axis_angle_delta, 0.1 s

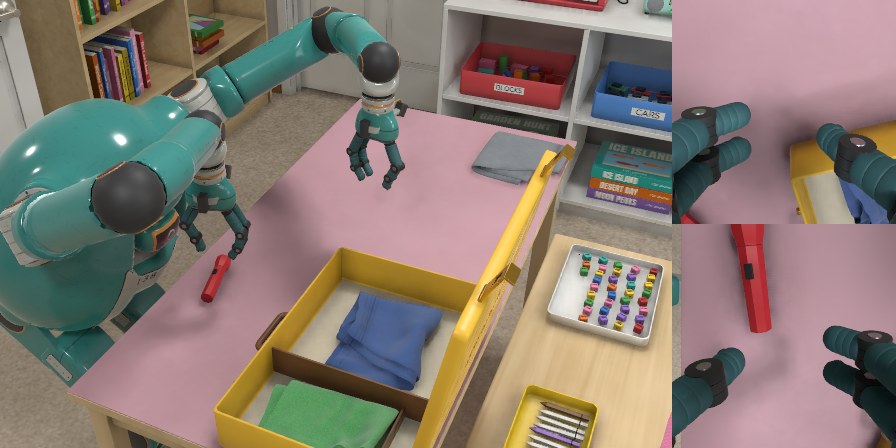R 294 -23 125, 0 -1 -100, 98 22 0, 46, tips 0 -32 146, 12 31 147, -12 31 147. L 503 229 180, -1 0 -100, 94 -34 -1, 39, tips 0 28 146, 12 -28 147, -12 -27 146. Base. Camera 972 -975 978, -34 74 -58, 91 41 -1

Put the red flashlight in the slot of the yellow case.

right position: -1.8 1.1 -1.9; rotation: -0.04 -0.07 1.00 1.2; gripper: 4.6; thumb: 0.0 0.0 0.0; index: 0.0 0.0 0.0; middle: 0.0 0.0 0.0
left position: 0.0 0.0 -0.1; gripper: 3.8; thumb: 0.0 0.0 0.0; index: 0.0 0.0 0.0; middle: 0.0 -0.1 0.0
base: 0.0 0.0 0.0
